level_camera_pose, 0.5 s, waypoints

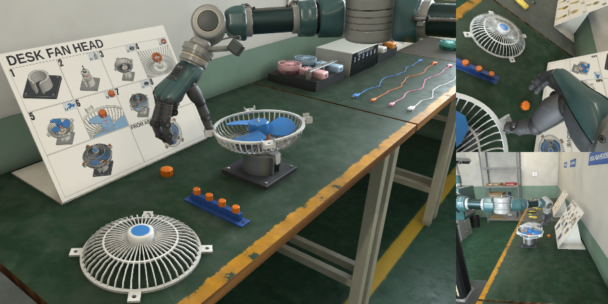R -87 373 872, 8 100 2, -74 7 -67, 75, tips 37 -7 122, 24 83 125, 6 83 126, -10 40 66, -22 39 60. Base. Camera 478, 1 43 90, 100 -2 0
R478593468508600502426507433075t500500500i500500500m500500500r500500500l500500500 B500500500

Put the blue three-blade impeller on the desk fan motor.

R473596469510599503426509434047t468531500i500507500m500507500 B501501502
